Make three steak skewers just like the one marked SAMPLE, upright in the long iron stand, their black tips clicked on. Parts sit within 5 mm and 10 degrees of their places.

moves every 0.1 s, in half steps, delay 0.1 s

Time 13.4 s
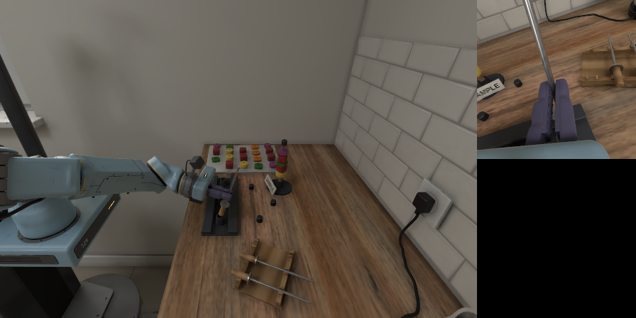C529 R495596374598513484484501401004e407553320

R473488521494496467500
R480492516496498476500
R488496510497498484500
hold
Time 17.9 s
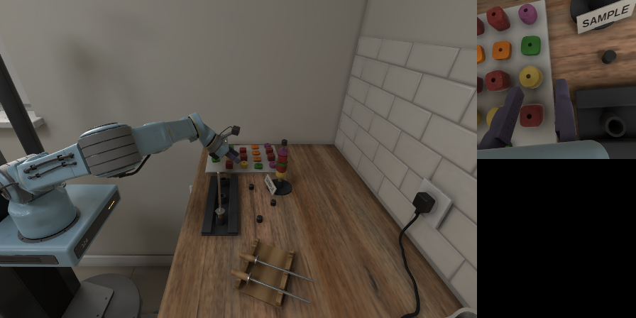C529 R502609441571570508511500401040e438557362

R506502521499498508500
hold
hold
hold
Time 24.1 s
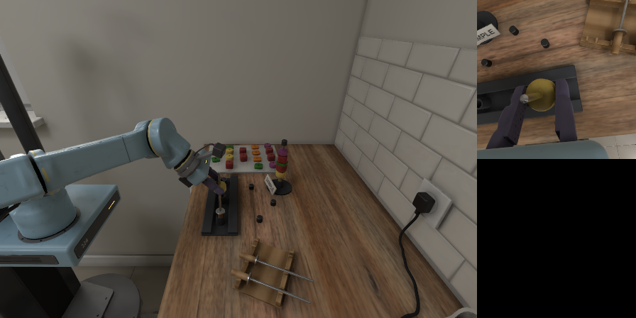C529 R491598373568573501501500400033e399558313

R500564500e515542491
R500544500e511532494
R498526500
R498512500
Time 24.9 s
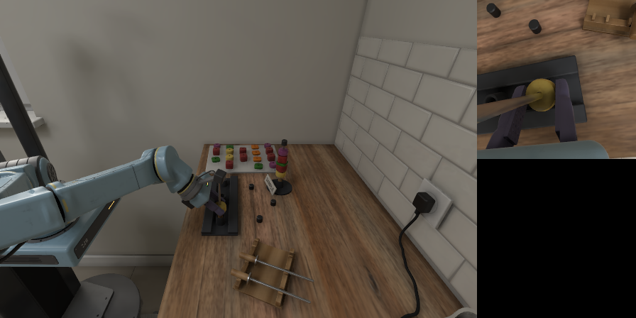C529 R491610373568573501502500400033e402565311

hold
R502500500
hold
R493496497
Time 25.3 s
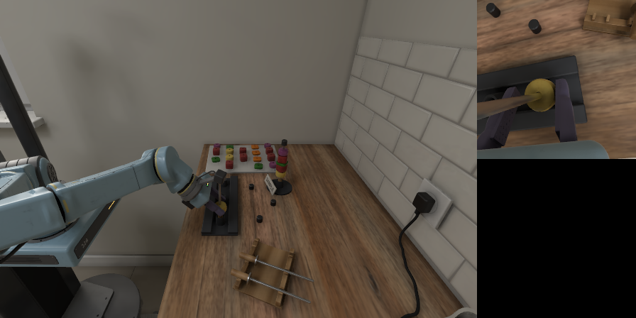C529 R491611373568573501502500400044e402565311

R483494495
R468488494
R453480498e466476490
R453478509500500500492e473474497
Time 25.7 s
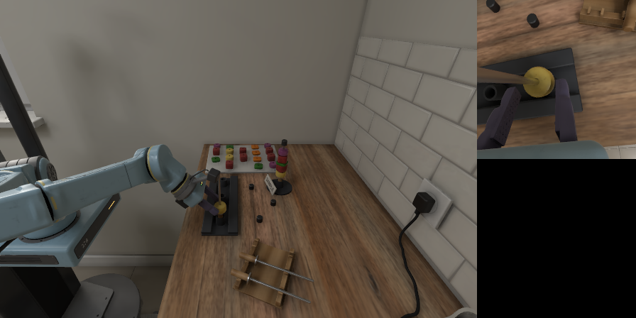C529 R484608372568573501501500400044e396561309

R466486526e494474509
R487494549500502498500e520476523
R501500573e549474544
R508504590500502498500e566476559
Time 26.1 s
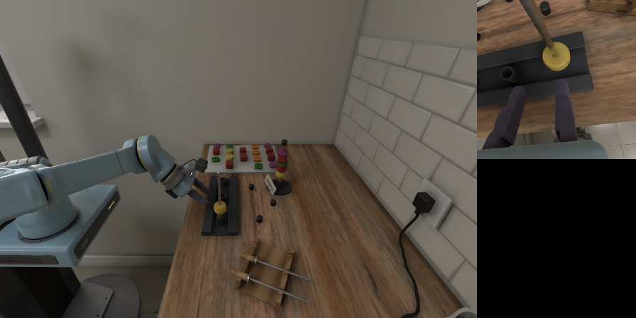C529 R480606382569572501501500400036e400556314

R510506600499502496500e574476570
R511506604499502496500e573476578
R511506606499502496500e572480587
R511506604501502496500e567486592
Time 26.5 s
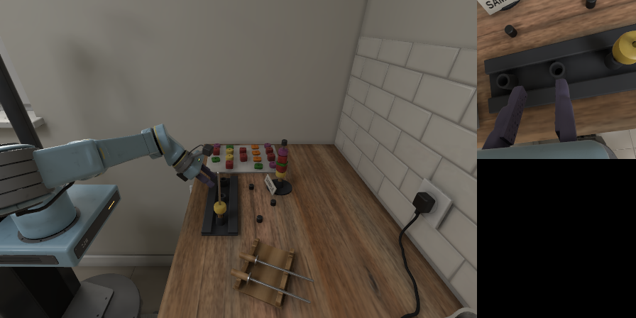C529 R483608404571570499499500400036e416551331

R509504606501502496500e562486595
R509504606e556490598
R509506604500502498500e553494600
R510506600499502496500e546498597
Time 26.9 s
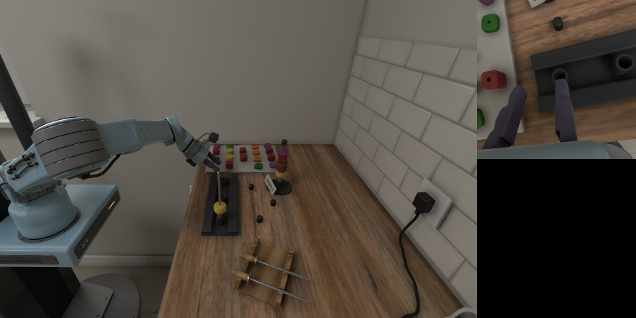C529 R485609427573569498497500400036e429549352

R509504594499502496500e537502591
R507502574e525504573
R505502548502500498500e516504546
R502502524e508502523
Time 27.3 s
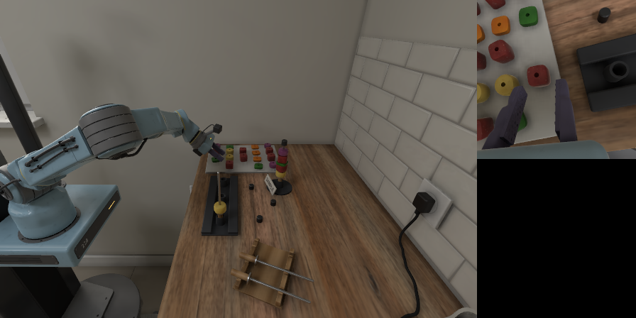C529 R487609444574567497496500400036e436549368

R500502510e504502509
Re500502502
R500500500500500500500
hold
R506502499
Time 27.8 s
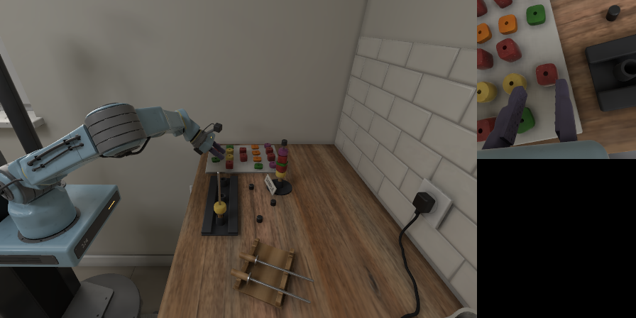C529 R487610445574567497496500400036e436550369

R514504498500502500500
R524512498500504500500
R532520498500506500500e516526507
R530528499e518532507
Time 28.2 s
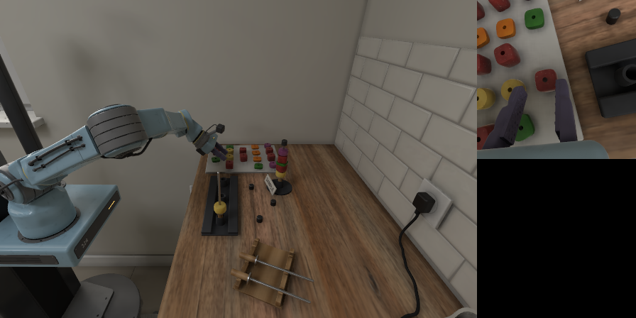C529 R491611445574567496494501400036e438553370

R516536501e515530505
R507534503e511524506
R503526504e509518506
R498516502e507512505
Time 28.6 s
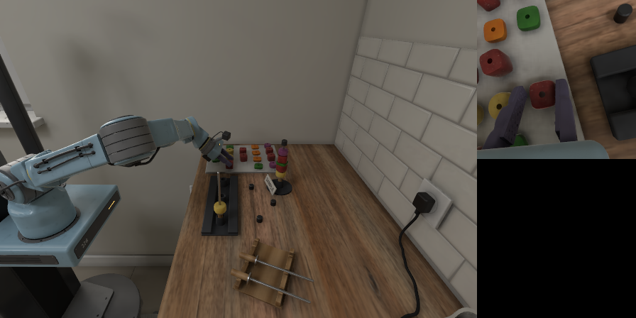C529 R494618445574567495493500400036e440557371

R498508500
hold
R500500500
R500500500500502500490
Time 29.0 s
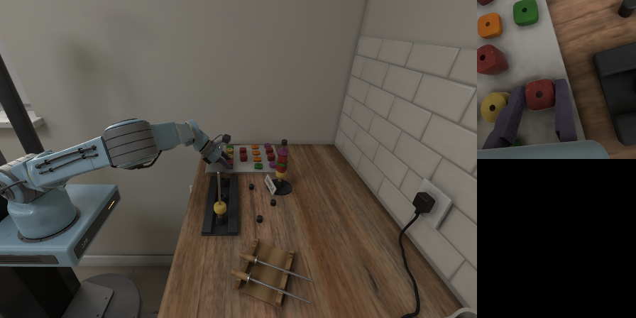C529 R494620445574567495493500400036e441559371

hold
hold
R500498500500500500493
hold
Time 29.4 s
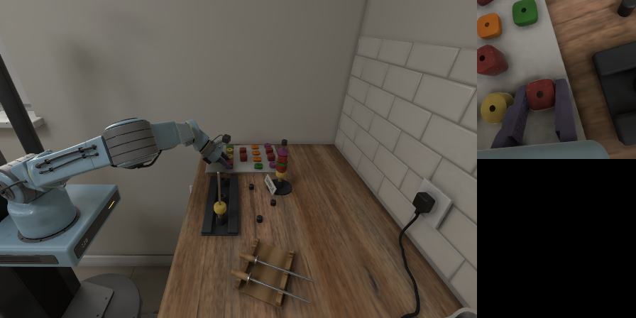C529 R494620445574567494492500400029e441559372

hold
R500500500500500500505
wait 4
R500488500
R500472500
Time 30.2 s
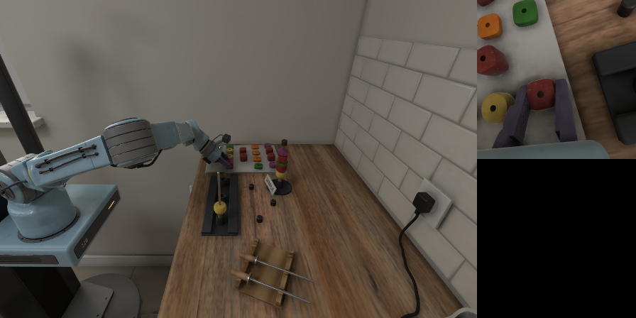C529 R494619445574567494492500400028e441558372

R500454498e486474492
R498446490e481470485
R497452470500498500500e476470470
R493462450e473472450
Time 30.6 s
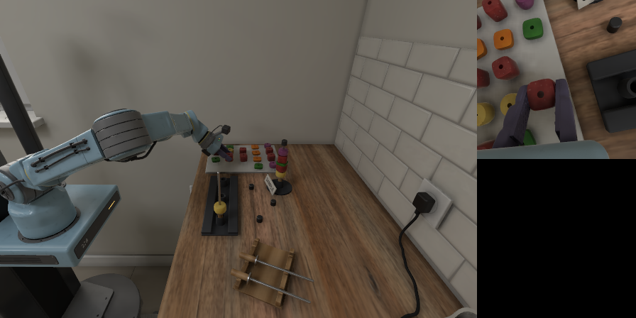C529 R493609442574567495492500400028e437551368

R489462429500498500500e465474429
R486456413500496500500e452474413
R487454403e443476407
R486454401500498500500e439482407
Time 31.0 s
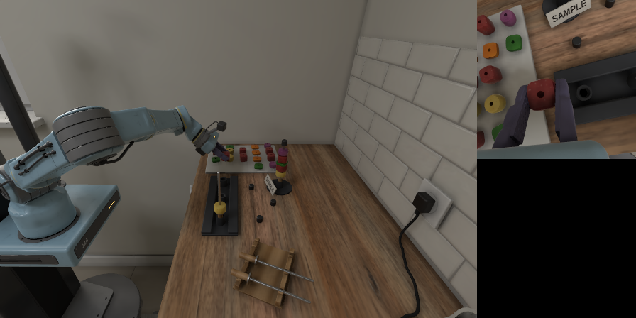C529 R491599424574567497495501400028e427546350

R487456403500496500500e435488412
R487456403e432492415
R487456403498498500500e431496421
R485454403498496500500e429502423
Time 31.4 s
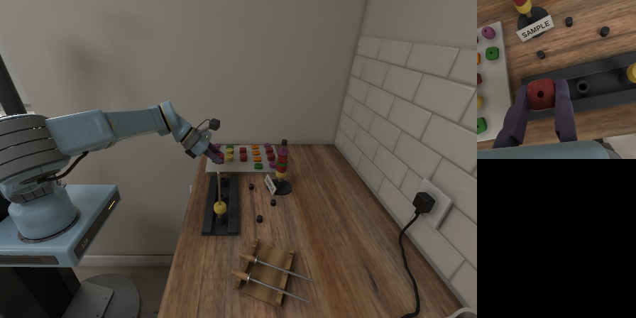C529 R487590403575567498497500400028e411544332

R487454403500496500500e428508426
R487456405e429510433
R488458409500498502500e433512443
R488464421500496502500e443514453
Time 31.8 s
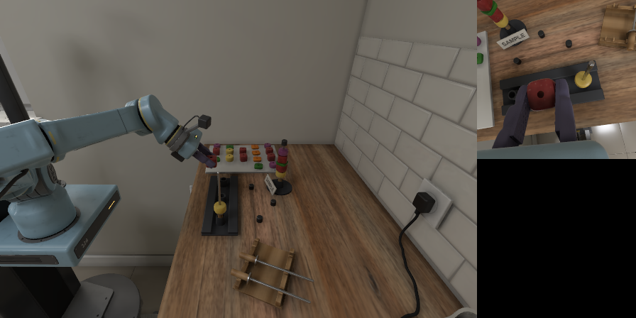C529 R484580382574567500500500400028e396546317

R492474443500498500500e460512469
R496484464
R499494486
R499498496
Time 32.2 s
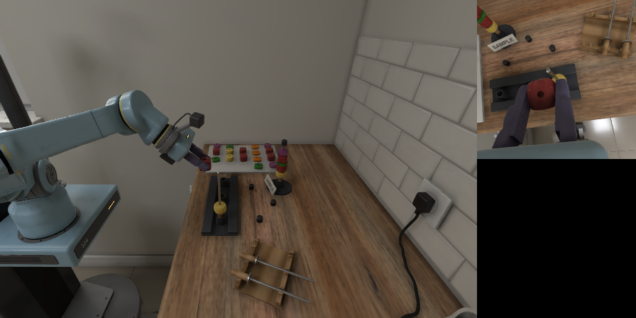C529 R483576373574567501501500400028e389548313

hold
hold
R512502500
R525502502
R535504502
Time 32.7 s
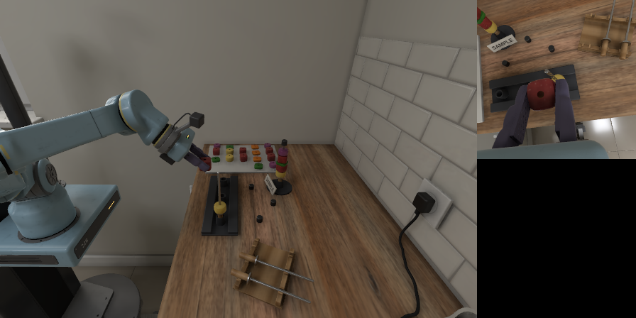C529 R484576373574567501501500400028e391548313

R536506500e530518507
R526512499
R512514500
R502518502
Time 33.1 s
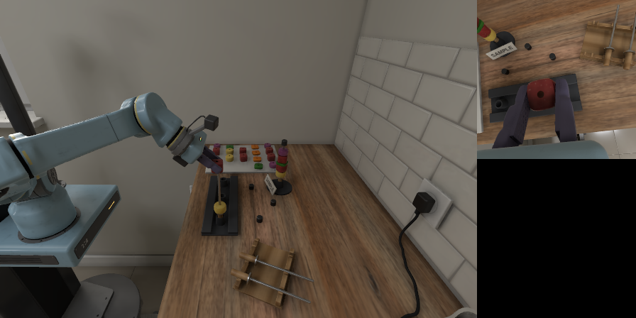C529 R491578373574567501501500400028e396551314

R500526500
R500544498e508528488
R500560500e511540484
R500572500e514546485
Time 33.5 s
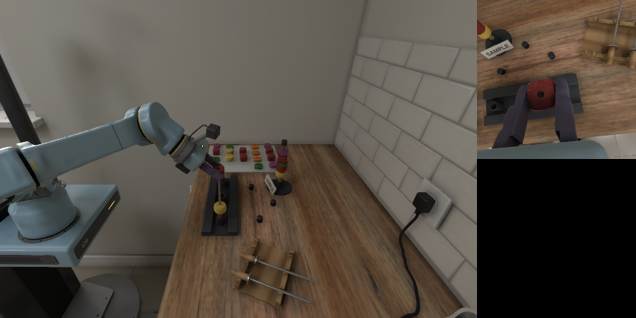C529 R491585373574567501501500400028e398557312

R500572500e514548485
R500566500e512544488
R500554500e511536492
R500538500
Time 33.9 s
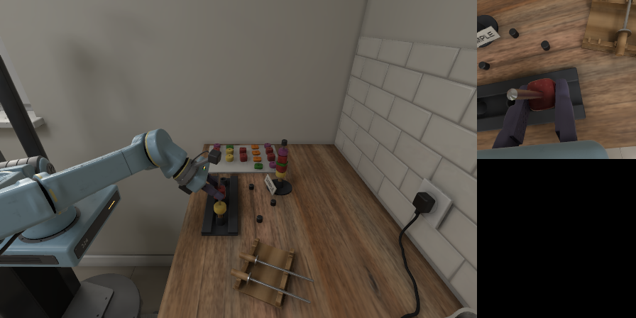C529 R491600373574567501501500400028e400566310

R500524500
hold
R500502500
hold
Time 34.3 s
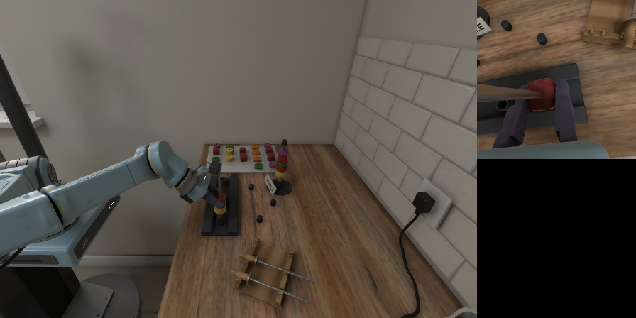C529 R491605373574567501501500400028e401568309

hold
R500502500500500500512
hold
R500500500
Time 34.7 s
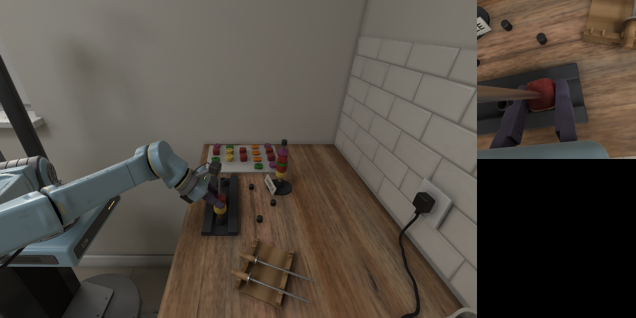C529 R491605373574567501501500400039e401568309

hold
R494496499
R483494495
R468488494e474488489
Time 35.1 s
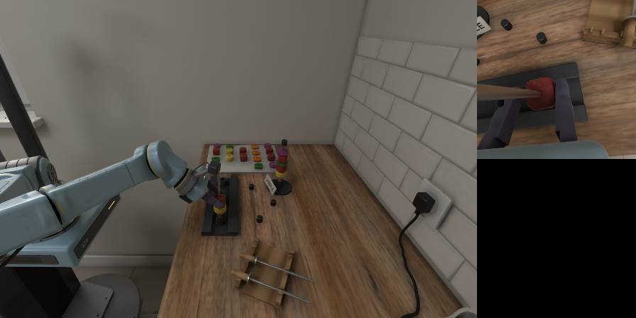C529 R489604373574567501501500400040e399567309

R453480496500498500500e463480486
R453478509500494500500e470478493
R469486522500490500500e487488498
R489496543500484500500e511502506
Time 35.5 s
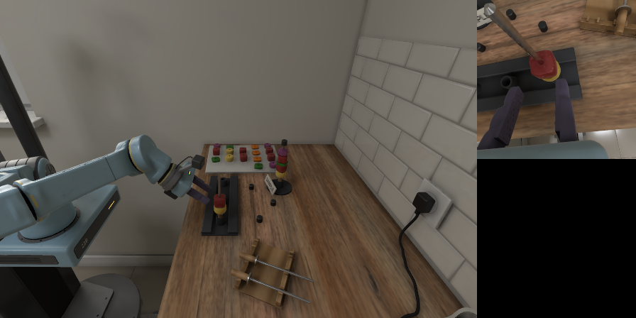C529 R480600375575567504505500400040e394563307

R503504564500476502500e535516514
R513508581500468502500e548524520
R516508587500464500500e553528523
R516508591500464500500e558532528
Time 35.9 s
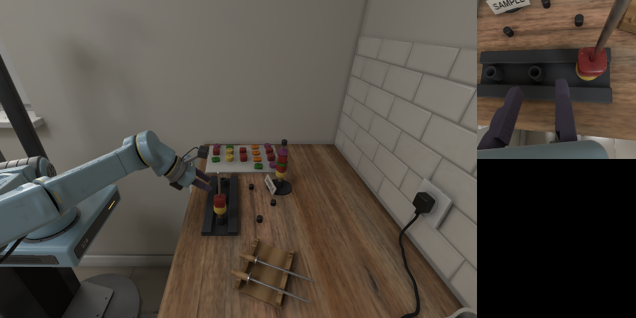C529 R482602391571567520527500404040e403568311

R516508591500464500500e559532532
R515510593500464500500e557532534
R514508591500464500500e556530539
R514508591500462500500e557532545
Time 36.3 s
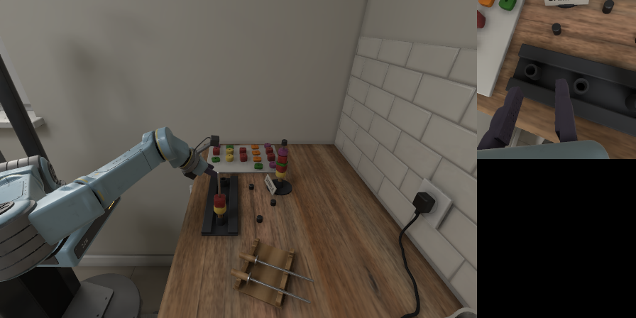C529 R486603411563567539552500415040e416575319

R512508589502462500500e553532543
R512508591502464500500e554532549
R514508589500464500500e552532554
R512508589500464500500e551532560
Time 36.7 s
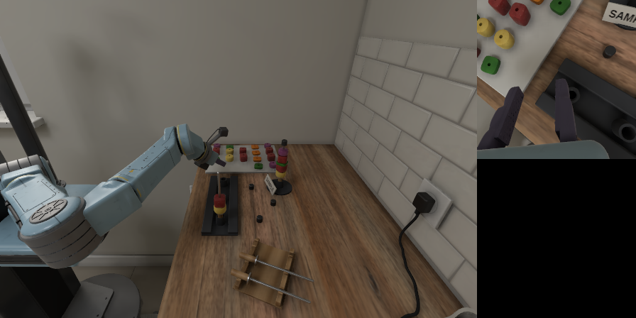C529 R489605431550567555574500433040e428581329

R512510589500464500500e550534564
R512508589500464500500e549534570
R512508589500462500500
R512508587502462500500
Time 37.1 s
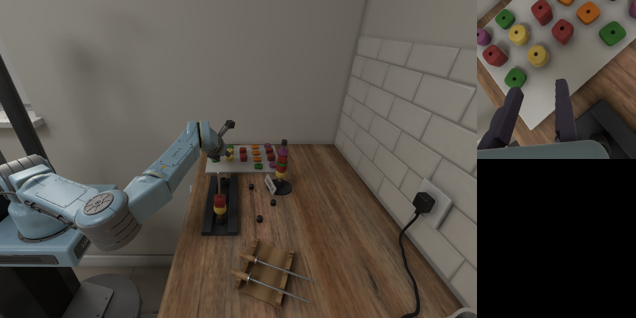C529 R492607451532567567590500456040e439588345

R512508587502464500500e539536582
R512508587500464500500e537534591
R510510588500464500500e531526594
R509510584500466498500
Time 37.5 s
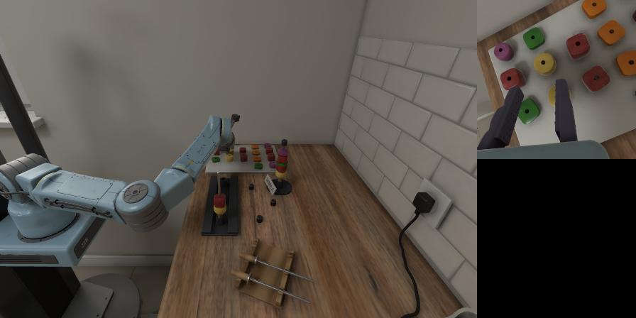C529 R494609470513567573598501483040e447595364

R510508577500468498500
R507506564500472500500
R505504542500482500500e506514556
R504500520500492500500e504510532
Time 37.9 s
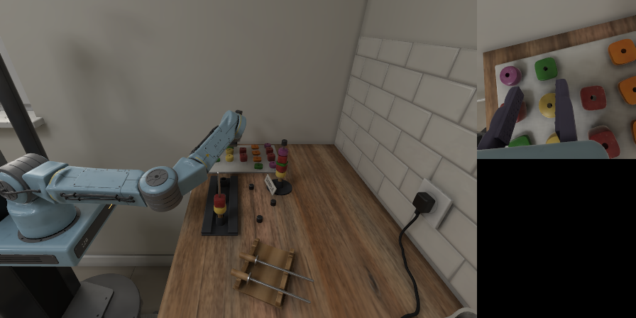C529 R496610484498567574600500503040e451597381

R501500508e499504508
Re500498500
hold
R500500500
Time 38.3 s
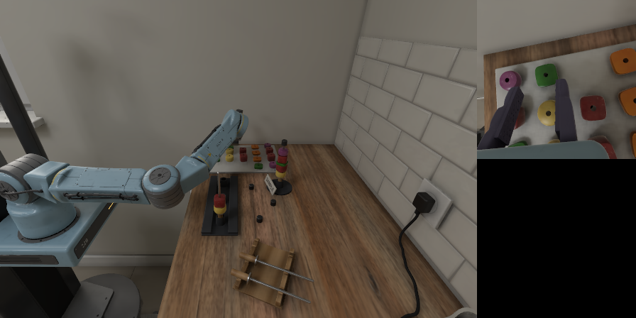C529 R496610485497567574600500504040e451597383

R501502504500500500504
R501506514
R501512526
R500518535500502500500
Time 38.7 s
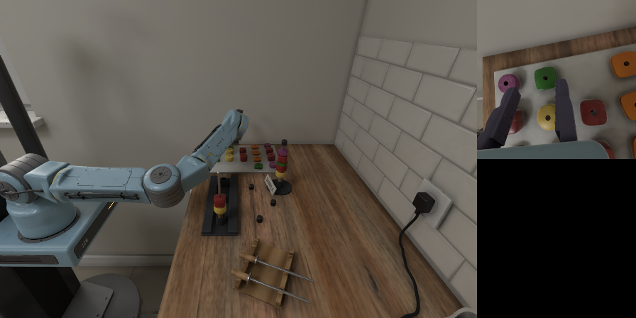C529 R496611488497567574600500504044e451598386

R499526531
R499534516
R497534507
R494526501
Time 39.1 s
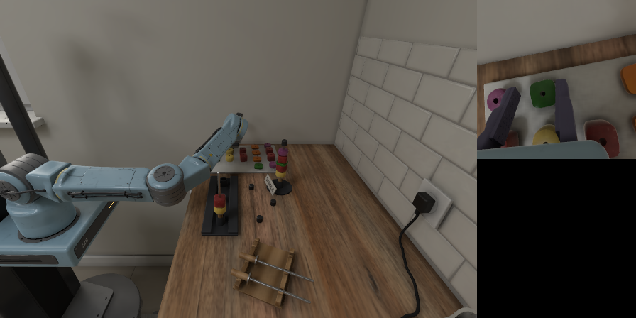C529 R496618492498567574600500503044e451601388

R494516499
hold
hold
R500500502500500500485
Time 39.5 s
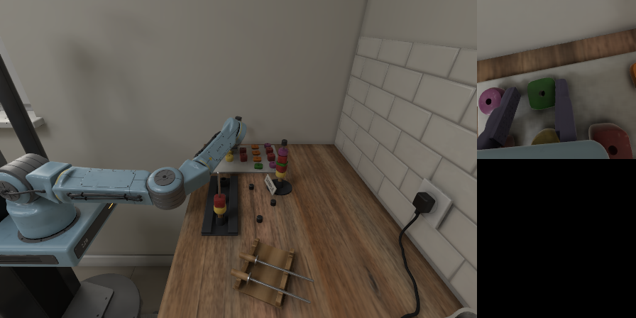C529 R495620492498567574600500503044e451602388

hold
R500500500
hold
R500500500500500500494
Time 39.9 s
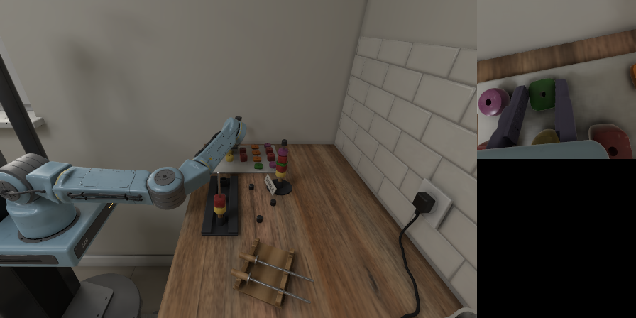C529 R495620492498567574600500503033e451602388

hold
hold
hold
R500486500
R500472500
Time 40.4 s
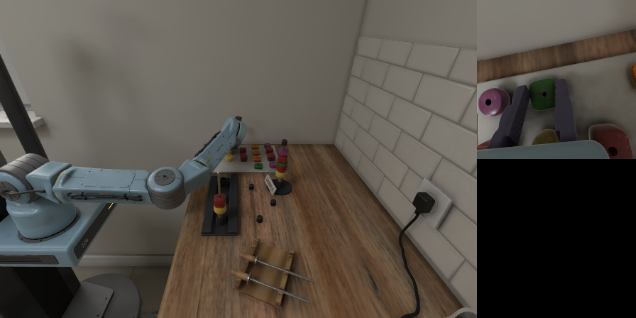C529 R495619492498567574600500503032e451602388

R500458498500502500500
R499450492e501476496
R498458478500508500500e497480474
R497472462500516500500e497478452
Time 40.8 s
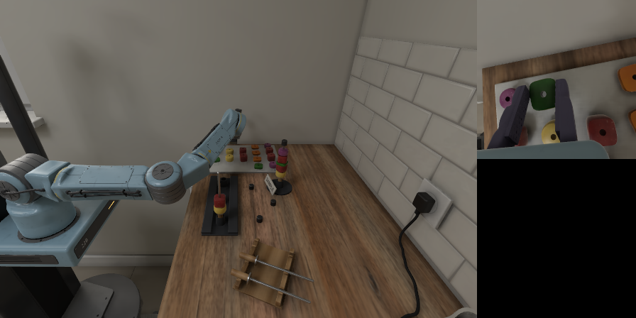C529 R495610490500567574600500499032e451596386

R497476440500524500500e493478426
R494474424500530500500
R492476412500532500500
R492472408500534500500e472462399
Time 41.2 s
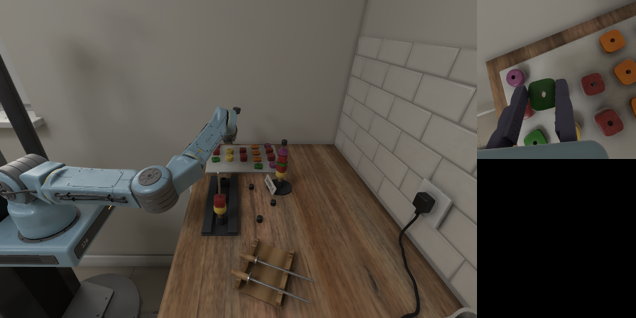C529 R494604474516567573598500478033e448589367

R491472406500536500500e467460406
R494472408500536500500e462454413
R492474408500536500500e457450418
R491476406500536500500e452446423
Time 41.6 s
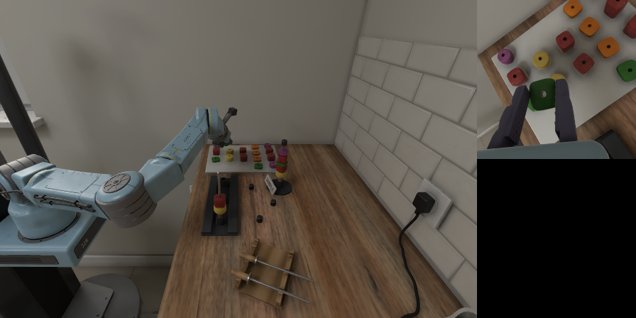C529 R492598454536567565588500452032e439580347

R491474406500536500500e448450428
R493472406500536500500e446448435
R492472408500536500500e443448441
R491474406500536500500e439448446
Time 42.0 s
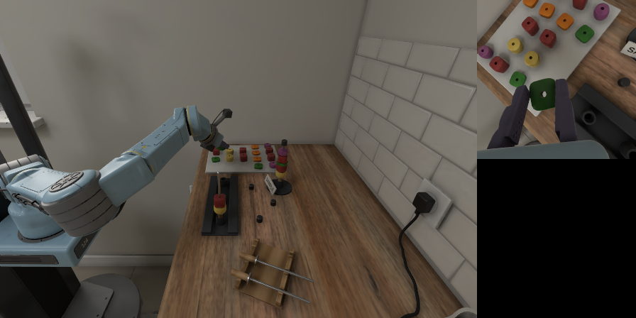C529 R490593433552566553572500430032e427568333

R491474406500534500500e438452450
R491474404500536500500e435452455
R489472404500536500500e434452461
R489472404498536502500e433452465
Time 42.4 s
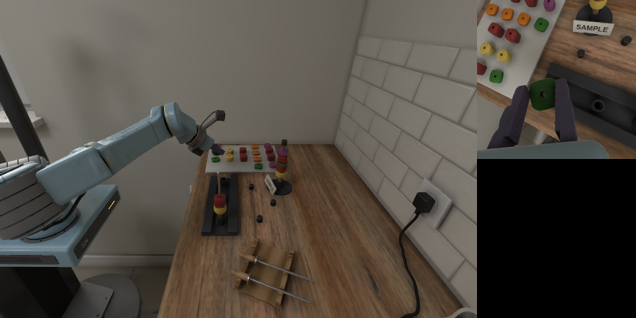C529 R487587412565566538550500414032e412558322

R489474404498536502500e434454471
R489474404500536500500e433456476
R489474404500536500500e433458479
R489474406500536500500e438462483
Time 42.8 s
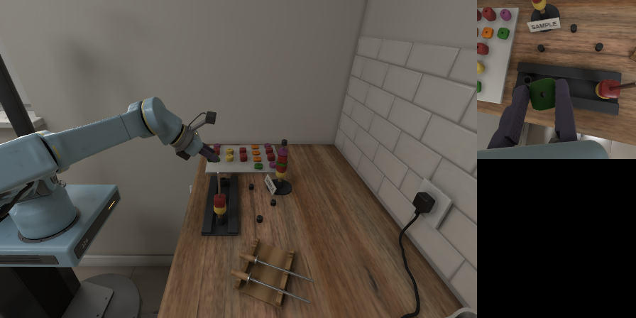C529 R485581391572567519525501403032e397548317

R490476412500532500500e443466488
R490480423498528500500e450470493
R492486446498522500500e465478498
R496490468500514500500
